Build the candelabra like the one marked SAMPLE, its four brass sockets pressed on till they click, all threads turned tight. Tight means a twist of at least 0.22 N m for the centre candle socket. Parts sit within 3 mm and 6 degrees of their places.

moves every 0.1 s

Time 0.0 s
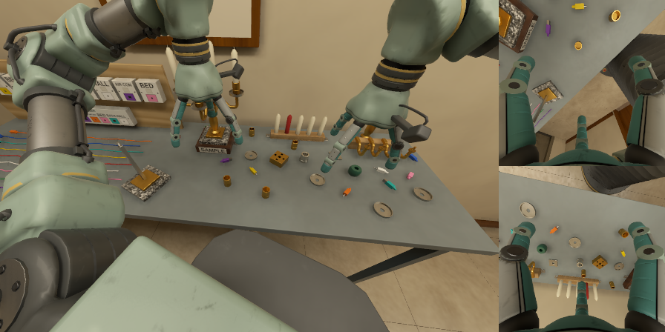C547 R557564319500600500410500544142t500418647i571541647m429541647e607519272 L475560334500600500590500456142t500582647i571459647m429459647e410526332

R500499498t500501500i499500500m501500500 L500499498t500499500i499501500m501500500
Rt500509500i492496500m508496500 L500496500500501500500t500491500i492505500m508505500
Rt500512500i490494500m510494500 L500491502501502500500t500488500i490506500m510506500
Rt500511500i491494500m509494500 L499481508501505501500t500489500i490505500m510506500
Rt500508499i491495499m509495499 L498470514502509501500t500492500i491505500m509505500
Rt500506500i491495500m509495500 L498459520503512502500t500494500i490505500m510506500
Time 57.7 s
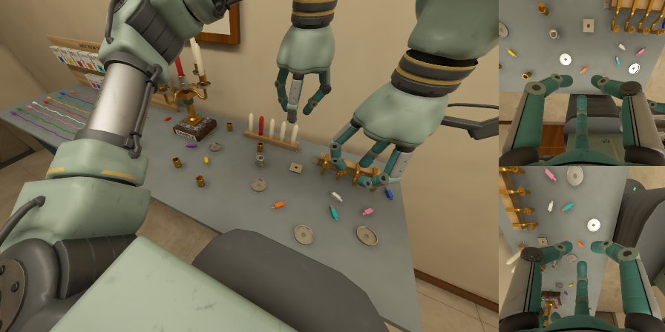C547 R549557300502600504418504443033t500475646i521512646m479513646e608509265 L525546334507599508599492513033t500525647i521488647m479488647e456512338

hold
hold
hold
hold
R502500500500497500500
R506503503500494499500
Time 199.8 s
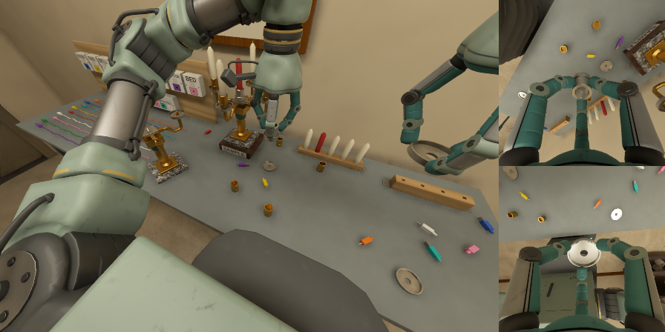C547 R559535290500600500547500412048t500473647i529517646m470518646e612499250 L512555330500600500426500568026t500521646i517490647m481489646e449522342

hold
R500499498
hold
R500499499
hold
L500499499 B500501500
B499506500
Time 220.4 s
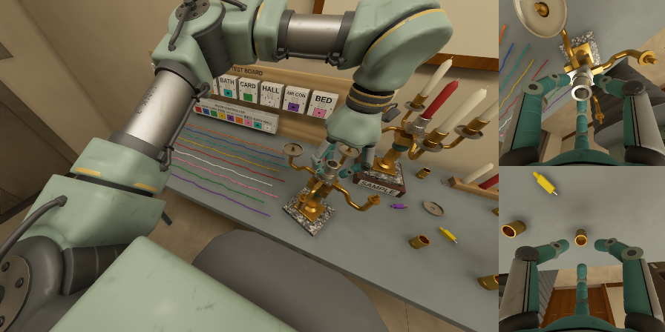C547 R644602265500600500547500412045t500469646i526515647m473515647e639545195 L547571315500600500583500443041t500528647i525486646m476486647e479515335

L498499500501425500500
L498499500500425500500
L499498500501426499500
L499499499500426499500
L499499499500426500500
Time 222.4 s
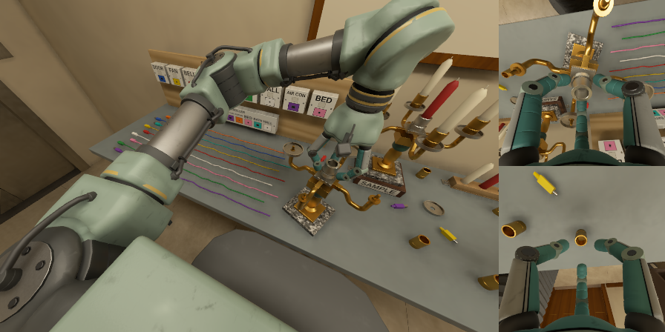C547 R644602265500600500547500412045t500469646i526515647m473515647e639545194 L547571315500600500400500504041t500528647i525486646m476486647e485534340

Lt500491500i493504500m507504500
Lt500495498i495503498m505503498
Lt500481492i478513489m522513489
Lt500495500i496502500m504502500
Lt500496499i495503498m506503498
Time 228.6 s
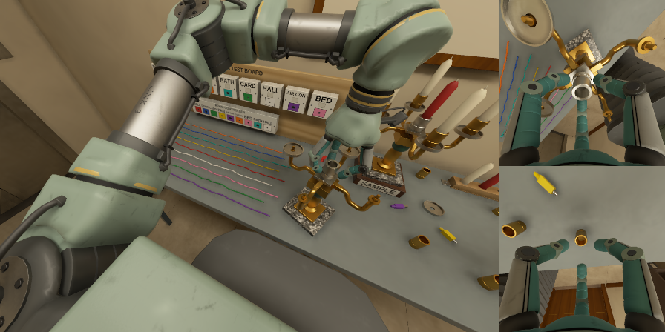C547 R644602265500600500547500412045t500469646i526515647m473515647e639545195 L547571315500600500571500429042t500529646i525486646m475486647e479515335

L498499499500424499500
L499499499501424499500
L499499499500424500500e504511503
L499499499500424500500
L499499499500424500500
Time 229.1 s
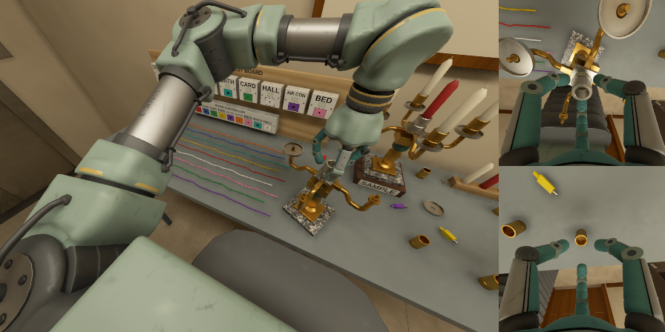C547 R644602265500600500547500412045t500469646i526515647m473515647e639545195 L547571315500600500597500525042t500529646i525486646m475486647e480518336

R499498500 L498499500500425500500
L498498499500425500500e505514504
L498498500500424500500
L498499499500424500500
L499499499500424500500
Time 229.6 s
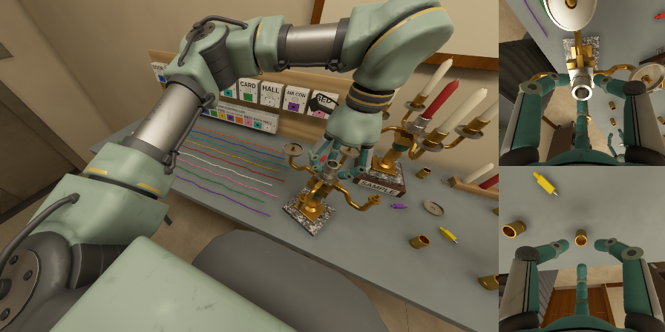C547 R644602265500600501547500412045t500469646i526515647m473515647e639545195 L547571315500600500529500596042t500529646i525486646m475486647e481522338

L499499499500424500500
L499499499500424500500
L498499500500424500500
L498499500500424500500
L498499500500424500500
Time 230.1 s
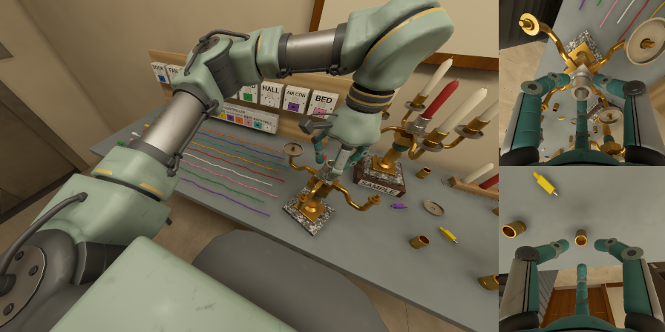C547 R644602265500600500547500412045t500469646i526515647m473515647e639545195 L547571315500600500432500574042t500529646i525486646m475486647e483527339

L499499499500425500500e508519502
L499499499500428500500
L499499499501447500500
hold
hold
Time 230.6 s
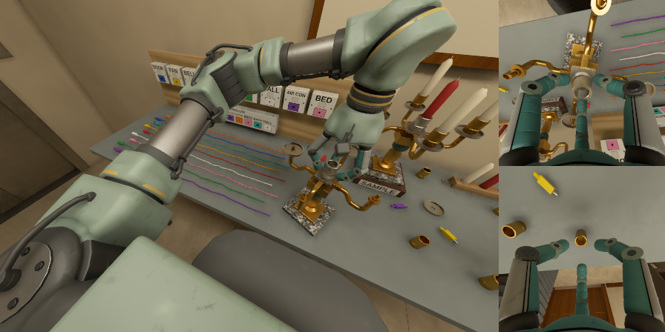C547 R644602265500600500547500412045t500469646i526515647m473515647e639545195 L547571315500600500400500507042t500529646i525486646m475486647e485533339

L498499499500496499500t500496500i497502500m504502500
Lt500488500i490506500m510506500
Lt500489500
Lt500495498i493504497m507504497
Lt500484491i480512487m522512486
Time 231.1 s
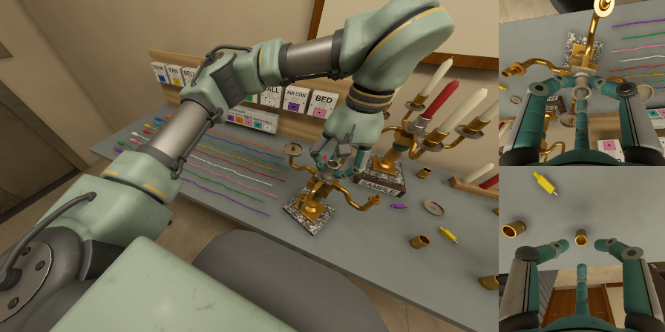C547 R644601265500600501547500412045t500469646i526515647m473515647e639544195 L547571315500600500400500505026t500521647i519490646m482489647e485533340

Lt500473483i467519474m534520473
L498498499500504500500t500475486i471517479m530518478
L498497499500523500500t500473484i468517476m532519475
L498497499500546500500i468518476
L498497499500563500500m533519475
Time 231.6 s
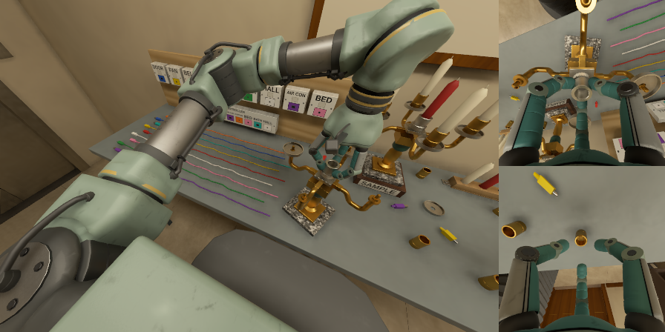C547 R644602265500600500547500412045t500469646i526515647m473515647e639544194 L547571315500600500405500532023t500519645i517490645m483491645e484532339

L498497499500572500500m533519474
L498497499500575500500
L498497499500576500500
L498497499500576500500e497487497
L498497499500576500500
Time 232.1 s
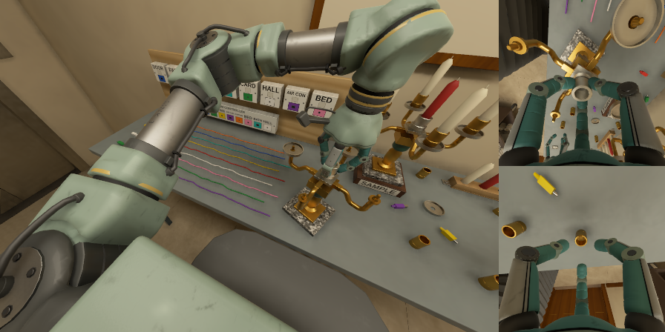C547 R644601265500600500547500412045t500469646i526515647m473515647e639545194 L547571314500600500478500597023t500519645i517490645m482491645e482525338

L498497499500576500500
L498497499500576500500
L498497499500576500500
L498497499500576500500t500473484i469520476m534518474
L498497499500576500500t500471482i468521473m536519471
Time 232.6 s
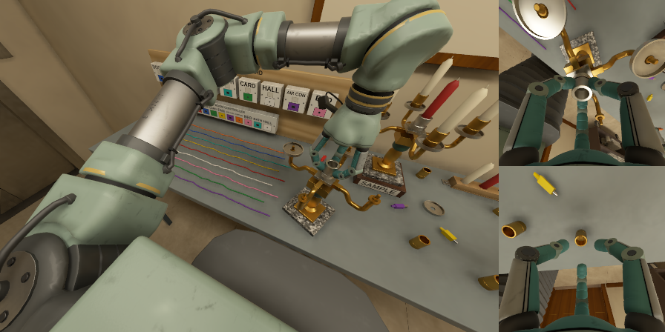C547 R644602265500600500547500412045t500469646i526515647m473515647e639544194 L547571315500600500572500569023t500519645i517490645m483491645e480520337

L498497499500576500500t500468479i464522468m539521466
L498497499500576500500t500465475i460524462m541523460
L498497499500576500500t500463473i459524459m542524457e500493497
L498497499500576500500
L498496499500576500500t500464473
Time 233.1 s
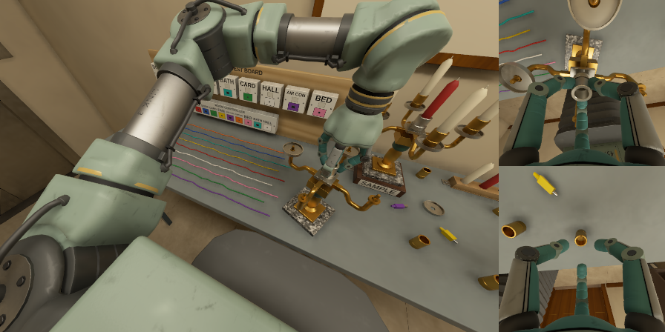C547 R644602265500600500547500412045t500469646i526515647m473515647e639545194 L547571314500600500596500473023t500519645i517490645m483491645e479517336

L498496499500576500500
L498496499500576500500
L498496500500576500500
L498496500500576499500
L498496500500576499500
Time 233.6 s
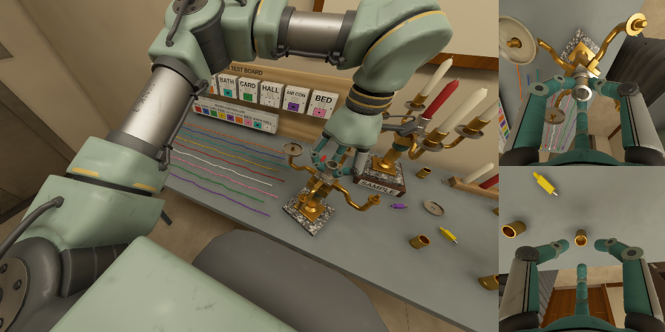C547 R644602265500600500547500412045t500469646i526515647m473515647e639545194 L547571315500600500526500403023t500519645i517490645m483490645e479513334

L498496500500576500500
L498496500500576500500
L498496500500576500500
L498496500500576500500
L498496500500573500500
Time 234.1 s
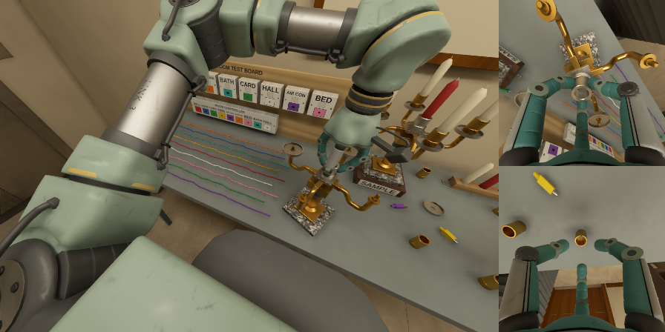C547 R644602265500600500547500412045t500469646i526515647m473515647e639544195 L547572315500600500430500428023t500519645i517490645m483490645e478511333

L498496500500553500500
L498496500500531500500
hold
hold
hold
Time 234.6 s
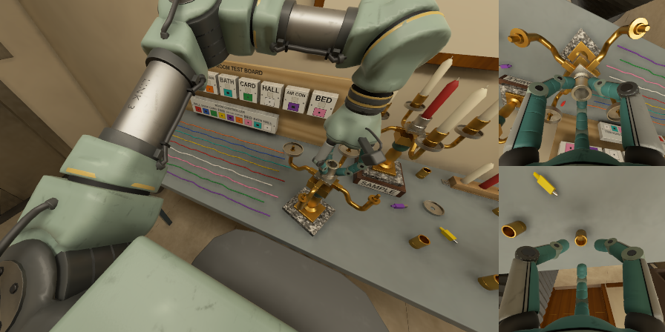C547 R644602265500600500547500412045t500469646i526515647m473515647e639544195 L547572315500600500409500458023t500519645i517490645m483490645e478510333

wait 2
Lt500480489i476516484m526515483
Lt500499500i499500500m501500500
Lt500501500i501499500m499499500
Lt500502500i502499500m498499500
Lt500503499i502499499m498499499
Lt500503499i502499499m497499499
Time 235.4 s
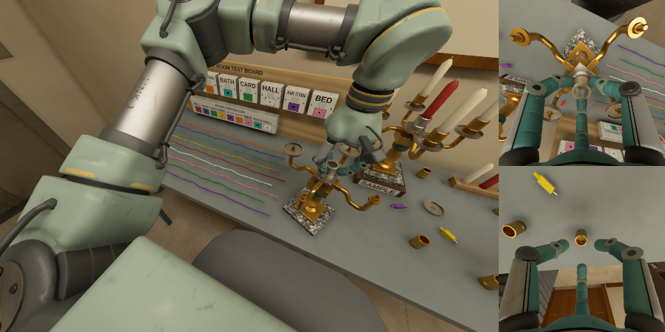C547 R644602265500600501547500412045t500469646i526515647m473515647e639545195 L547571315500600500409500458029t500522645i520489646m481489646e478510333

hold
Lt500501500i501499500m497499500
L499499499500488500500t500502501i502498501m497498501
L499499499500466500500t500503501i502498501e504506502
L499499499500445500500t500503501i503498501m498498501
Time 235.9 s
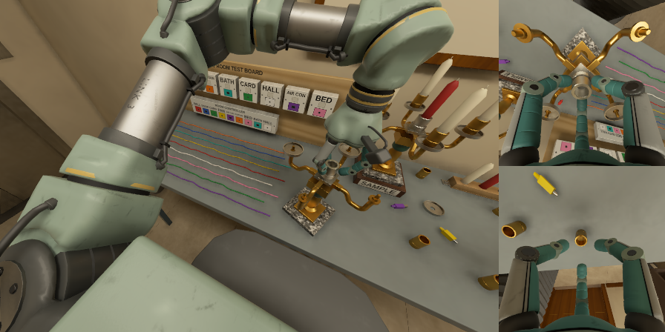C547 R644602265500600500547500412045t500469646i526515647m473515647e639545195 L547571315500600500415500448036t500526645i523487646m477487646e479510333

L498499499500432499500t500503501i502499501
L498499499500426499500m499499501
L498499499500424499500
L498499499500424500500
L498499500500424500500
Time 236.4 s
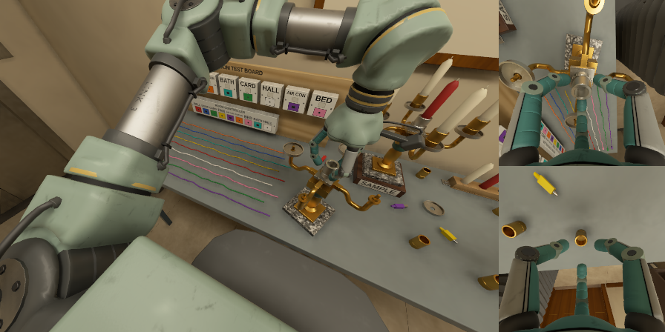C547 R644602265500600500547500412045t500469646i526515647m473515647e639545195 L547571315500600500495500400041t500528646i525486647m475485647e479512334

L499499499500424500500e504509503
L499499499500424500500
L499499499500424500500
L498499500500424500500
L498498499500424500500
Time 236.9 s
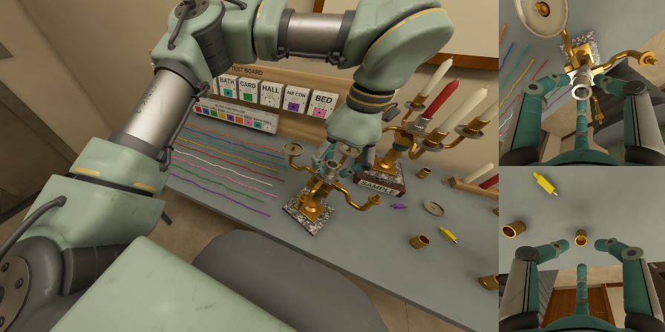C547 R644602265500600500547500412045t500469646i526515647m473515647e639545195 L547571315500600500583500444041t500528646i525486647m475485647e479515335

L498499499500424499500
L498499499500424500500
L498499499500424500500e504512504
L499499500500424500500
L499499499500424500500
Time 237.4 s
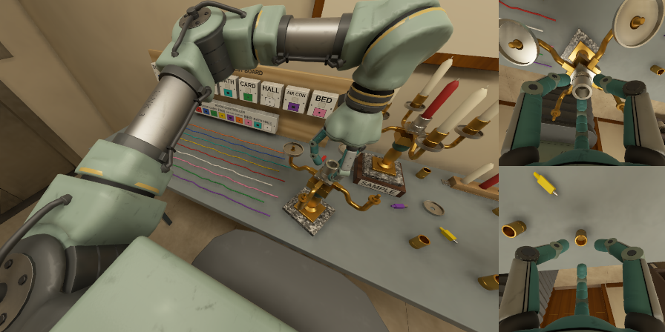C547 R644602265500600501547500412045t500469646i526515647m473515647e639545195 L547571315500600500590500543041t500528646i525486647m475485647e480518337

L499499499500424500500
L498498499501424500500
L498499499500424500500
L498499500500424500500e506515503
L499499500500424500500
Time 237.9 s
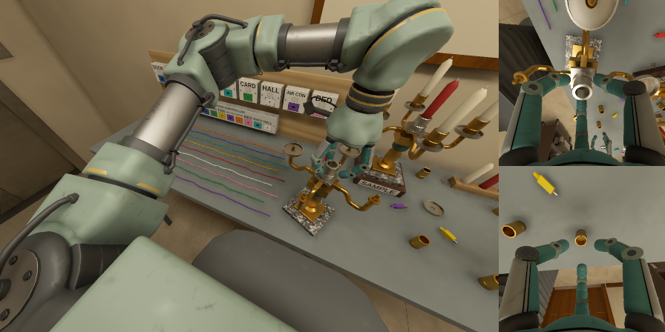C547 R644602265500600500547500412045t500469646i526515647m473515647e639545195 L547571315500600500509500600041t500528646i525486647m475485647e481523338

L499499500500424500500
L499499499500424500500
L498499499500424500500
L498499499500424500500
L498498499500424499500e507519503
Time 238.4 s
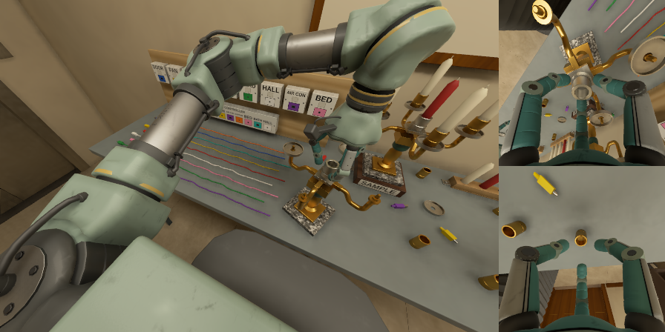C547 R644601265500600501547500412045t500469646i526515647m473515647e639544195 L547571315500600500419500558041t500528646i525486647m475485647e483528339

L498499499500436499500
L499499499500458500500
hold
hold
Lt500492500i493504500m508505500
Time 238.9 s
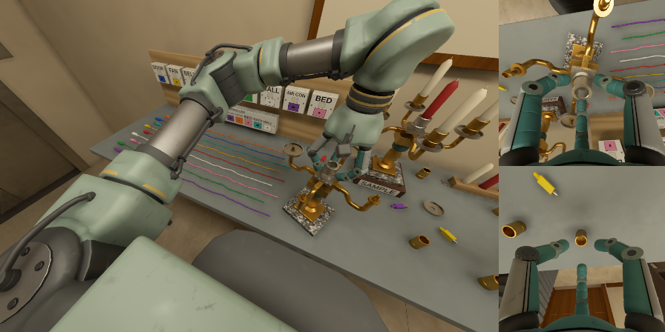C547 R644602265500600500547500412045t500469646i526515647m473515647e639545195 L547571314500600500400500505041t500528646i525486647m475485647e485533340

Lt500495499i495503498m505503498
Lt500483493i478513489m522513489
Lt500496500i496502500m504503500
Lt500498500i498501500m504502499
Lt500483492i479512487m523513486
